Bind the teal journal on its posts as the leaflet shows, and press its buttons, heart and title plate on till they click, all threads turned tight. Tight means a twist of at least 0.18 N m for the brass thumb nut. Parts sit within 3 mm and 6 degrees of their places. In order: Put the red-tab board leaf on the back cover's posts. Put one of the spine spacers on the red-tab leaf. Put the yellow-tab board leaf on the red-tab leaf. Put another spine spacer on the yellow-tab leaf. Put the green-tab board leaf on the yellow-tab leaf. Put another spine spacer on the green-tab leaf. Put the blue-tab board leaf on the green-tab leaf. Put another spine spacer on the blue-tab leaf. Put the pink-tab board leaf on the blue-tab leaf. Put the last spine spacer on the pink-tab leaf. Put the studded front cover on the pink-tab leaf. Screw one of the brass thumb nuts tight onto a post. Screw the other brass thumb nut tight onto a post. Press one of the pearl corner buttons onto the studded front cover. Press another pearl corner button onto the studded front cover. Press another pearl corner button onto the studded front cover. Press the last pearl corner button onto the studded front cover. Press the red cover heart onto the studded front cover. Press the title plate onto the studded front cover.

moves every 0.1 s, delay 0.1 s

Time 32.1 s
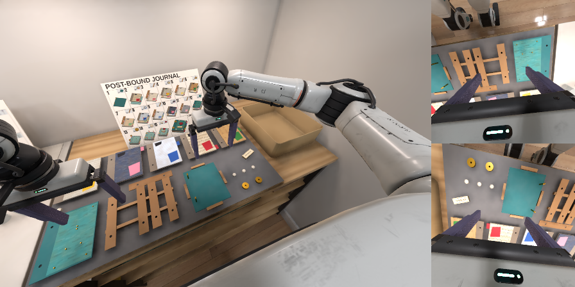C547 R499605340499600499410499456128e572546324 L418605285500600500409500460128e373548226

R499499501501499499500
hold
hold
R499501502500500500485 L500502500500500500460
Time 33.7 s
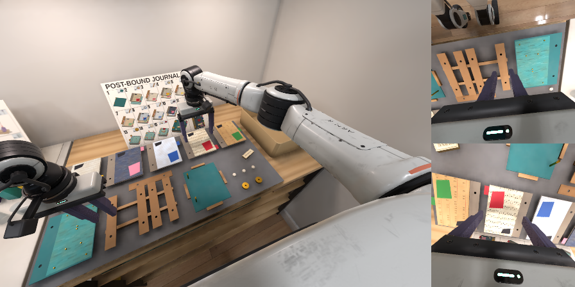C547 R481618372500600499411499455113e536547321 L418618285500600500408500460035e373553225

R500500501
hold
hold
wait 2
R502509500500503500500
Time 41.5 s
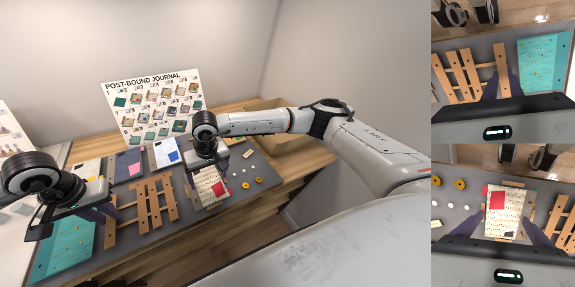C547 R494622320500600500408500460113e569555323 L419622286499600500409499459027e374555225

R511480529 L527480516
R515490542 L535488522
R517497549 L539495525
R518501551 L540499525
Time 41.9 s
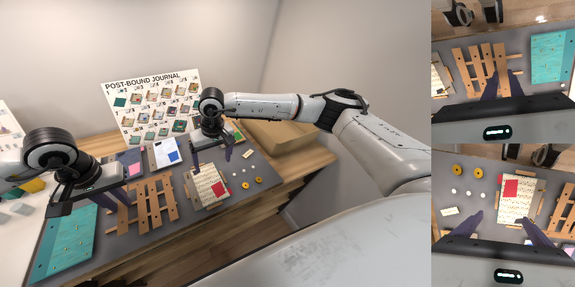C547 R499617334500600500408500460113e573551323 L431616293499600499409499459027e378555237

R519501551 L540500525
R519500551 L540501525501500499500
R518500551 L540500525
R517501551 L536501523
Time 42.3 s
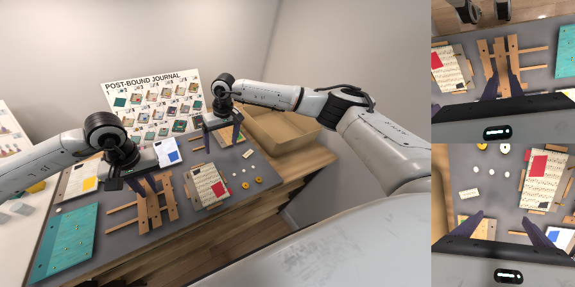C547 R508617359500600499408500460113e574549323 L451616306500600499409499459027e394557258

R517501551 L531502520
R517500550 L523504515
R516500548 L515506509
R513500539 L507505504
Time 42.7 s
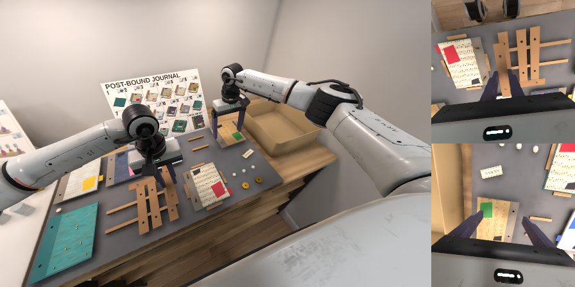C547 R516617381500600498408499460113e564547325 L461618312500600500409500459027e403558266

R508501527
R504500514
hold
hold
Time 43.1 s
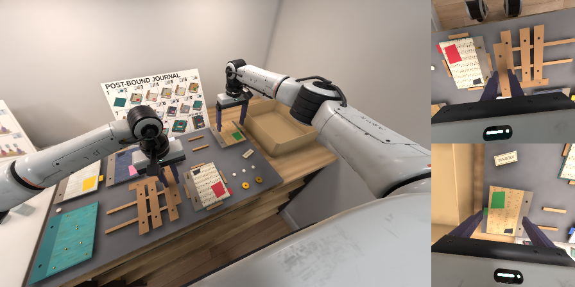C547 R519617388500600499408499460113e558546325 L462618313500600500409500459027e404558266

hold
hold
L511500500
L522500499
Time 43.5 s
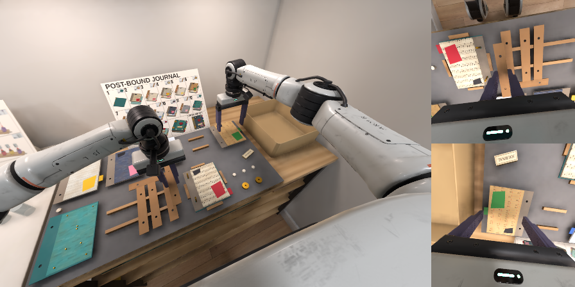C547 R519617388500600500408500460113e558546325 L464618313500600500409500459027e405558267

L527500499
L527500499
L525501499
L521501499
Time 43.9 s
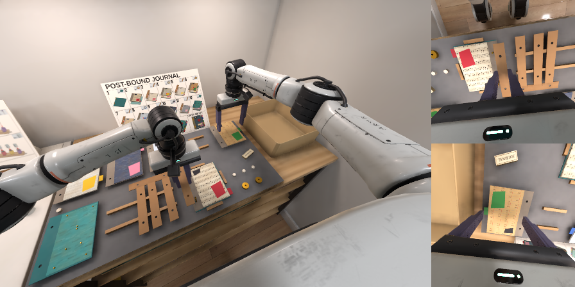C547 R519617388500600500408500460113e558546325 L476618312500600500409500459027e413558271

L512500499
L504500499
L500504500
L500509500
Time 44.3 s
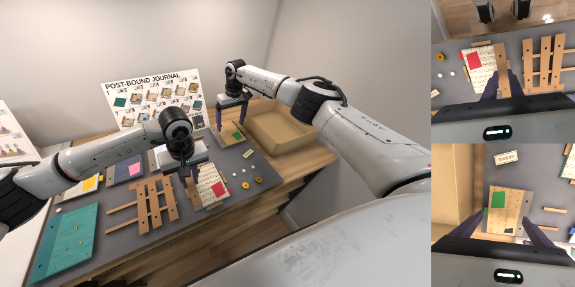C547 R519617388500600500408500460113e558546325 L479619312500600500409500459027e415559272

L500511500
L500510500
hold
L500502500
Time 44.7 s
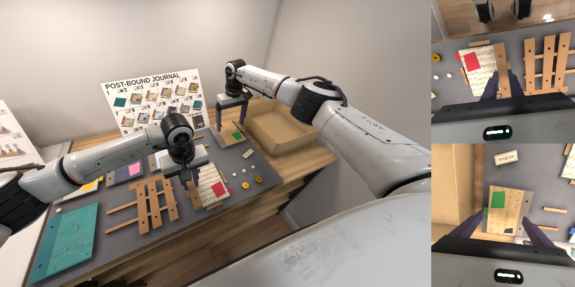C547 R519617388500600500408500460113e558546325 L479623312500600500409500459027e415560272

hold
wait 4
L500505500
L499509500
L499510500
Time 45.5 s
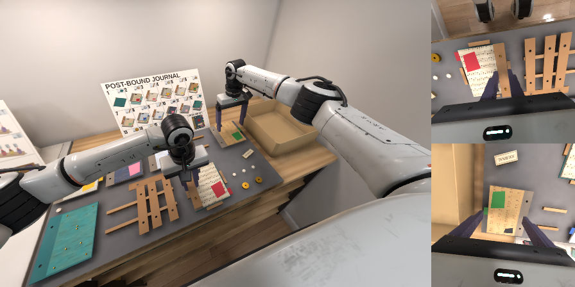C547 R519617388500600500408500460113e558546325 L479625312500600500409500459027e415561271

L500508500500500500510
L500505500
hold
hold
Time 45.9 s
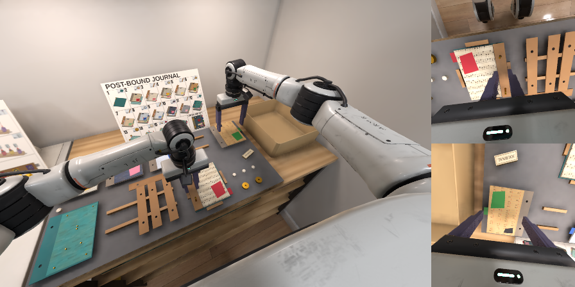C547 R519617388500600500408500460113e558546325 L479628312500600500409500459030e416562271

hold
hold
L500498500
L499486500
L497475500500500500540
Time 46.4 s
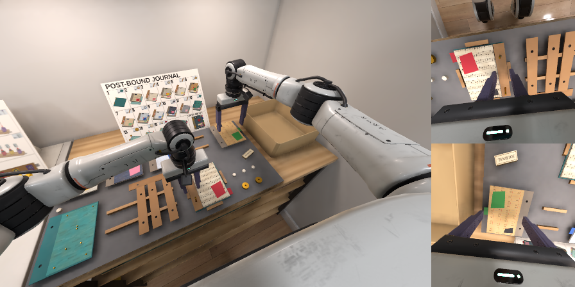C547 R519617388500600500408500460113e558546325 L478627312500600500409500459037e415561271

L488475502500500500540
L476482503500500500540
L462490504500500500540
L452497505499499500540
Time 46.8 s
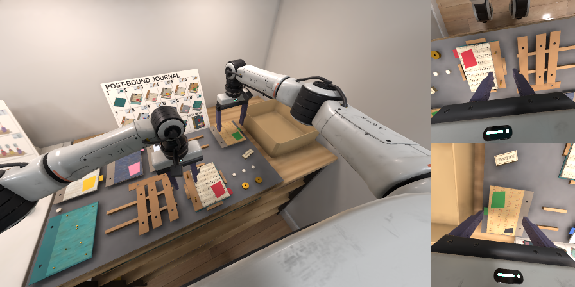C547 R518618388500600500408500460113e558546325 L471617313500600501409500459077e407557269

L447500506499499500528
L446501506
L446500506
L447500506
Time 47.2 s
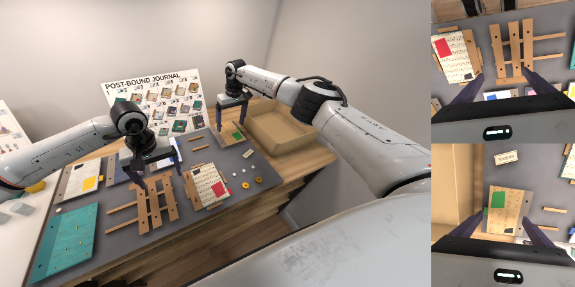C547 R519617388500600500408500460113e558546325 L447617315500600500409500458113e395555259

L447500506500499501500
L446500506
L446500506500499500500
L446501506
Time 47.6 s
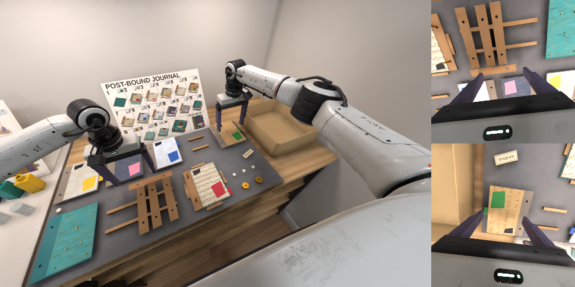C547 R519617388500600500408500460113e558546325 L423617318500600500410500457113e386552251

L446501506
L447500506500499501500
L447500506
L447500506501499501500
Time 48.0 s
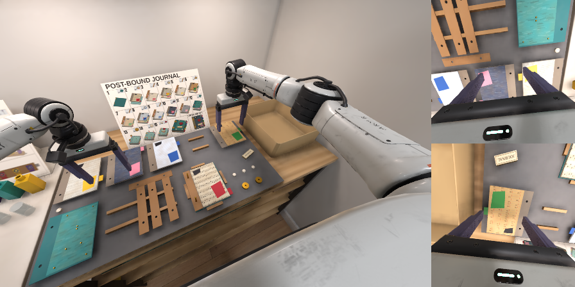C547 R519617388500600500408500460113e558546325 L399617320500600499410500456113e383551247

L447500506
L450500506
L461500505500499501500
L473500504
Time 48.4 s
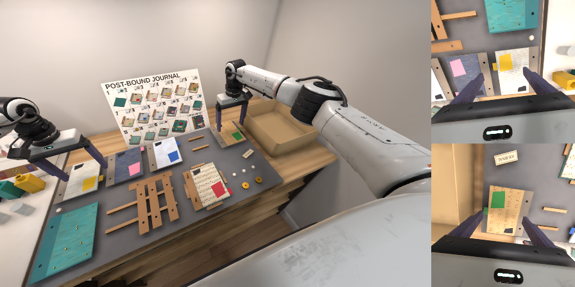C547 R519617388500600500408500460113e558546325 L377617322500600500410500456113e384549248

L486500502
hold
hold
hold
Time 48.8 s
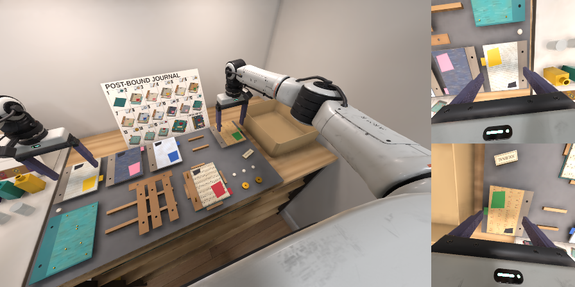C547 R519617388500600500408500460113e558546325 L371617323500600500411500455113e384548249

hold
L500510500500502500500
L500519499500504499500
L501521499
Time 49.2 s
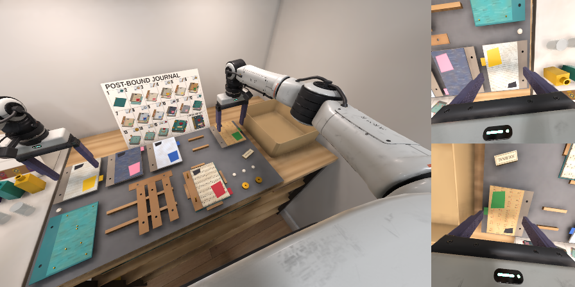C547 R518617388500600500408500460113e558546325 L371620323500600500410500457113e384550249

L501517500500501500500
L500510501
hold
hold
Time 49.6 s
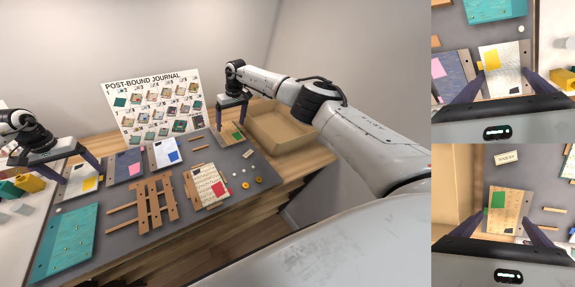C547 R519617388500600500408500460113e558546325 L372626323500600500409500459113e385552249

L500499500501500500478
hold
L500500500500500500500
hold
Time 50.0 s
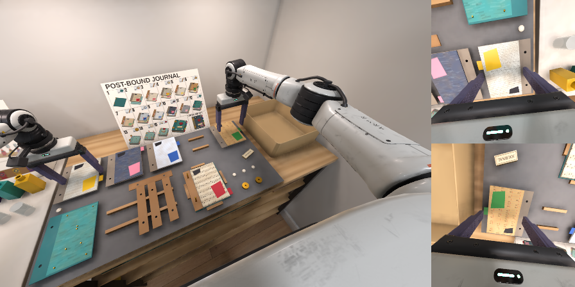C547 R519617388500600500408500460113e558546325 L372626323500600500409500459113e385552249

hold
hold
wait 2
L502487500
R499500501 L508475499
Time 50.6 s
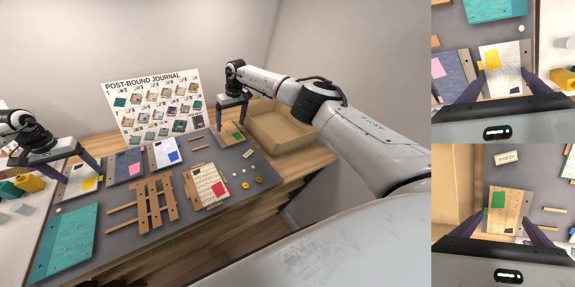C547 R519617388500600500408500460113e558546325 L372626323500600500409500459102e384551249

L524474499
L540481498
L549489498
L553496498
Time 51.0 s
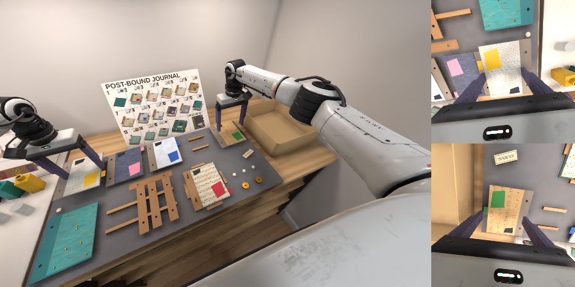C547 R518617389500600500408500460113e557546325 L385616323499600501409500459102e383549247

L554500497
L554500497
L554500498
L554501498
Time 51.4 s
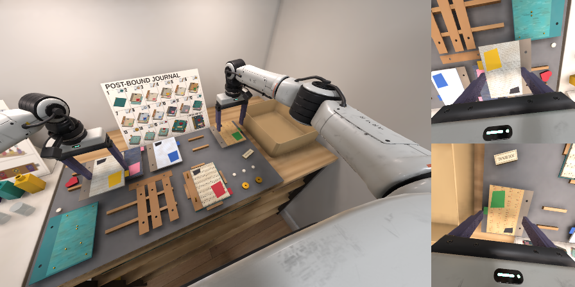C547 R518617389500600500408500460113e557546325 L408615322499600500409500459102e386551251

L554501498
L554500498
L554499498e520506519
L554500498e523507520
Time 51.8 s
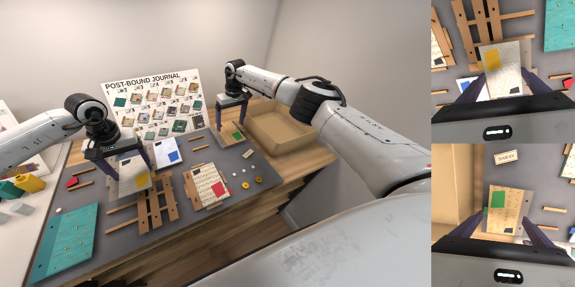C547 R518617389500600500408500460113e557546325 L433615321500600500409500459102e393553259

L554500498e526506521
L553500498
L553500498
L554500498
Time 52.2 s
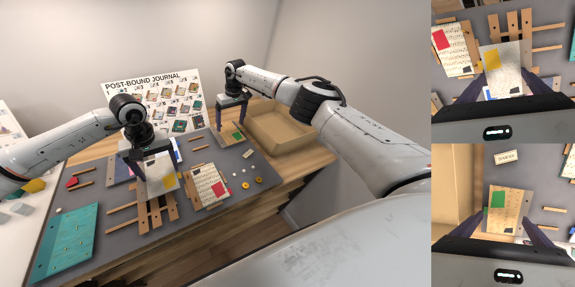C547 R518618389500600500408500460113e557546325 L457615320500600500409500459102e406555268

L554500499
L553500499
L550500498
L545501498
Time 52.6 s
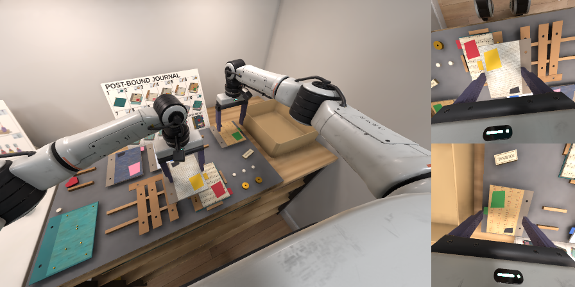C547 R518618389500600500408500460113e557546325 L480616320500600500409500459102e422555276

L534504499
L523506499
L511505500
hold
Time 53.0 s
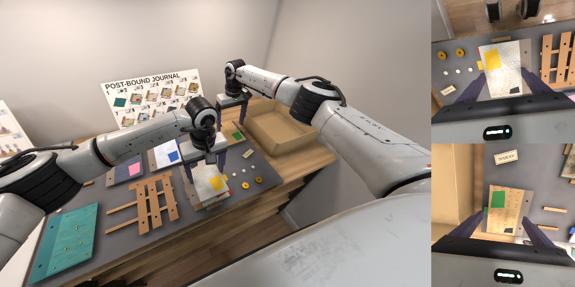C547 R518618389500600500408500460113e557546325 L494617319500600500409500459102e431555278

hold
hold
hold
L500500499
L500501499
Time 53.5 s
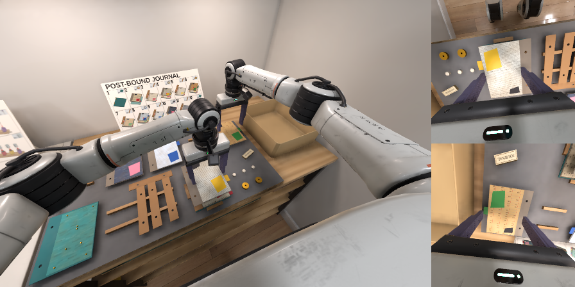C547 R518618389500600500408500460113e557546325 L494618319500600500409500459102e431556278

L500505500
L500509500
L500510500
L500509500
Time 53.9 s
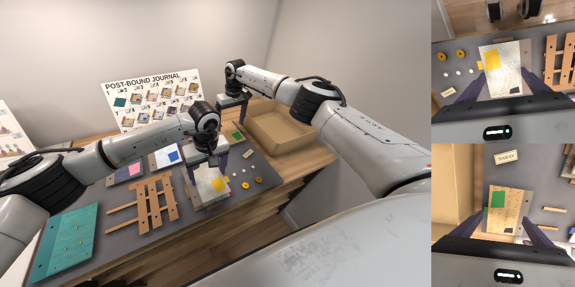C547 R518618389500600500408500460113e557546325 L494620319500600500409500459102e431557278

L500506500
hold
hold
hold
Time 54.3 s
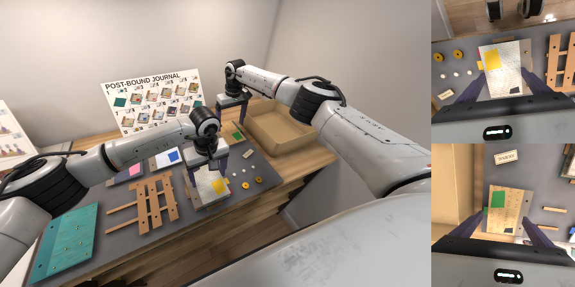C547 R518618389500600500408500460113e557546325 L494623319500600500409500459102e431558278

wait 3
L500508500
L500515500500500500511
L500511500
L500503500
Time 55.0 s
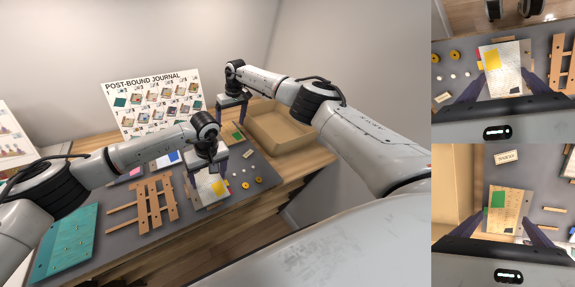C547 R518618389500600500408500460113e557546325 L494627319500600500409500459102e431560277

hold
hold
hold
L500498500
L499487500e500497501
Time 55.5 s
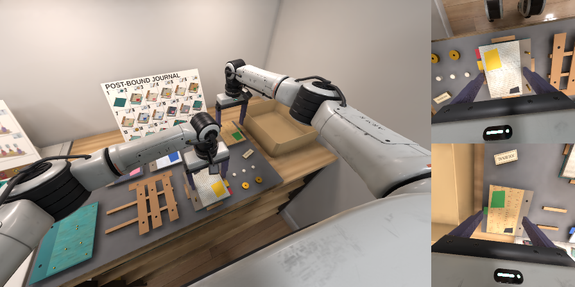C547 R518618389500600500408500460113e557546325 L494627319500600500409500459113e431560277

L496476498500500500460e495493501
L483477493500500500460
L469484487500500500460
L459492482
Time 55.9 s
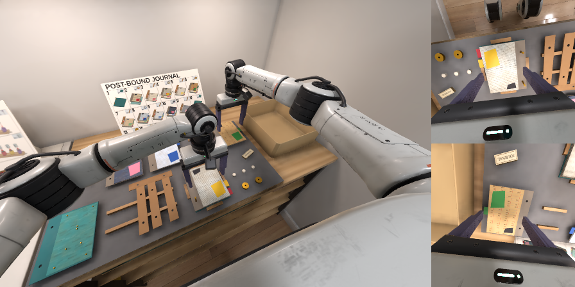C547 R518618389500600500408500460113e557546325 L489618317500600501409500459113e423557276

L455498480
L454501479499500501460
L456502480499500501461
L464501484
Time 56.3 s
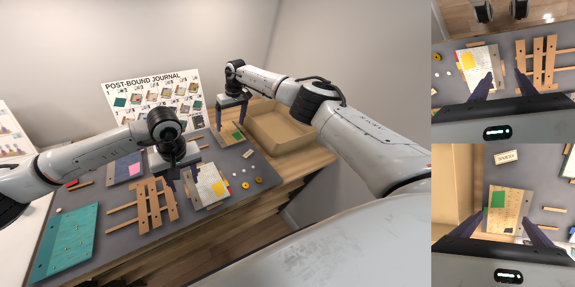C547 R518618389500600500408500460113e557546325 L469617308500600501409500459046e404557266

L475501489
L488501494
hold
L500500500499500500500
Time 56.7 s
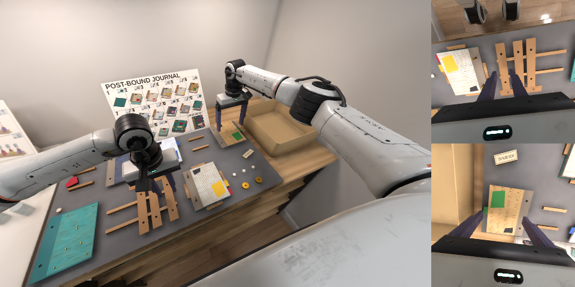C547 R518618389500600500408500460113e558546325 L460617304500600501409500459036e398557262

hold
hold
hold
L500507500
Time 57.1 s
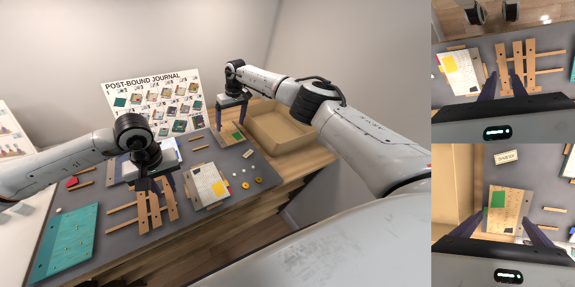C547 R518618389500600500408500460113e557546325 L460617304500600500409500459036e398557262

L500514500
L500516499
L499514500
L499513500
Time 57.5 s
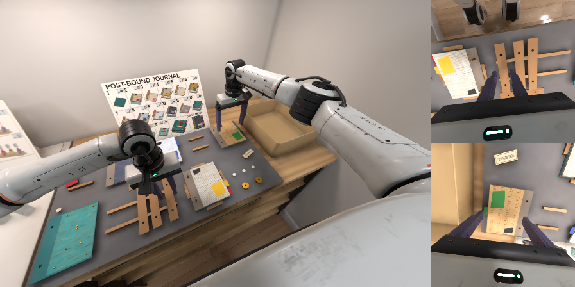C547 R518618389500600500408500460113e557546325 L460623304500600500409500459036e398560261

L500511500
L500506500
hold
hold
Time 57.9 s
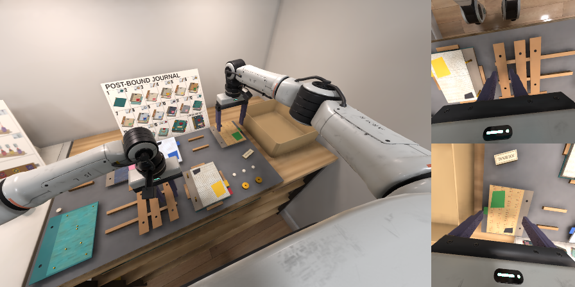C547 R518618389500600500408500460113e557546325 L460627304500600500409500459036e398561261

L500500500500500500481
hold
hold
hold
hold
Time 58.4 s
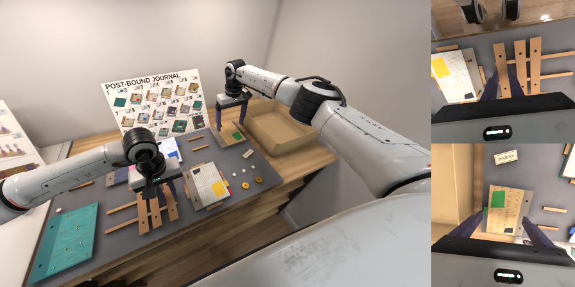C547 R518618389500600500408500460113e557546325 L460627304500600500409500459027e398561261

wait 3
L501488500e501497502
L504476502e503493505
R501499500 L514475506
R501500500500499500500 L525480511
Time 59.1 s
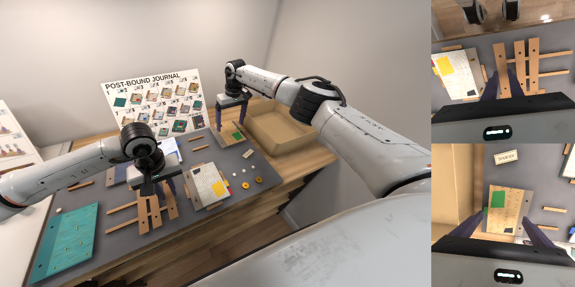C547 R518618389500600500408500460113e558546325 L461620304500600500409500459027e401559263

L533490515
R500500500 L535498515500501500500
L528505512
L518507508
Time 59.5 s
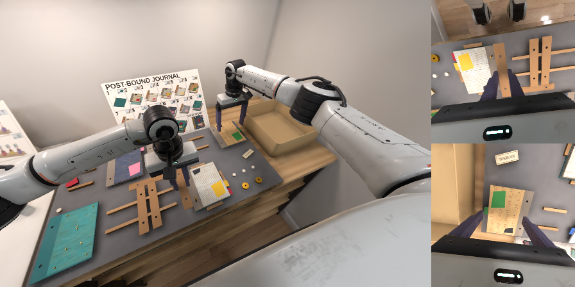C547 R518618389500600500409500459113e558546325 L475617310500600499408499460027e413557272

L508505504
hold
hold
hold
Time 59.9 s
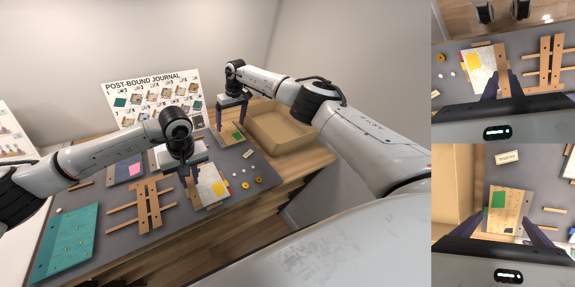C547 R518618389500600500409500459113e558546325 L479618312500600500409500460027e415558273

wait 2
L500501500
L500505500
L500509500
L500511500
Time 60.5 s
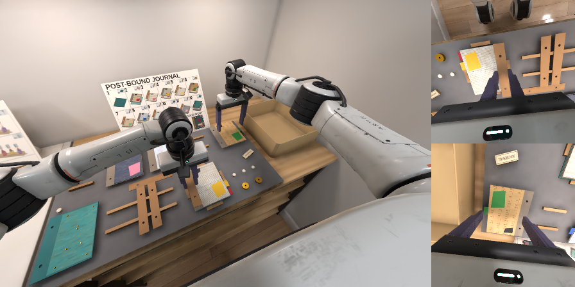C547 R518618389500600500409500459113e558546325 L479620312500600500409500460027e415559272

L500510500
L500506500
hold
hold
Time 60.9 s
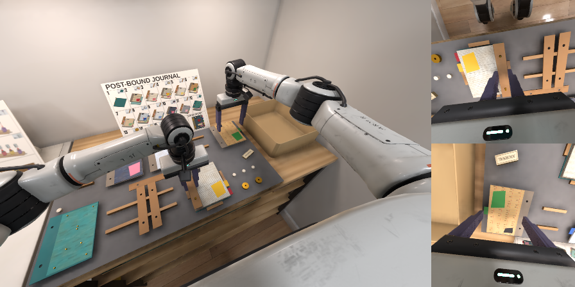C547 R518618389500600500409500459113e558546325 L479623312500600500408500460027e415560272

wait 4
R499509499 L500506500
R499518499 L500511500
R499521500 L500509500
R500518500
